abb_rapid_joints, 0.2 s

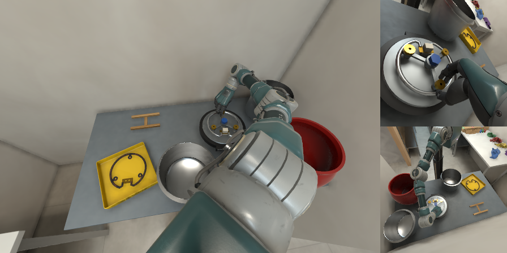R joints 7 65 -2 47 96 -100 -130, 317 -580 105, 1 0 -100, 0 100 0, 24, tips 15 27 124, 24 68 126, 6 66 125, -10 40 66, -21 39 60. Torso joints 775. Base. Head -48 56. Camera 101 -59 734, 37 -41 -83, -74 -67 0
MoveAbsJ [7.2,64.7,-2.2,46.6,96.2,-100.4,-129.7], vmax, fine, tool0;
g_MoveTo 24.4;
Set_thumb [15.3,27.3,124.0];
Set_index [24.4,67.7,125.8];
Set_middle [6.0,65.7,125.4];
Set_ring [-10.0,40.0,66.0];
Set_little [-21.0,39.2,59.6];
Set_torso [774.7];
Set_base [0.0,0.0,0.0];
Set_head [-48.0,55.9];

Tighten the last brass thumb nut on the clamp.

MoveAbsJ [0.8,64.9,3.2,49.5,99.5,-96.2,-122.3], vmax, fine, tool0;
g_MoveTo 21.8;
Set_thumb [15.3,30.3,124.5];
Set_index [24.1,67.0,125.6];
Set_middle [6.0,67.0,125.3];
Set_little [-20.7,39.1,59.6];
Set_base [0.0,-0.1,0.0];
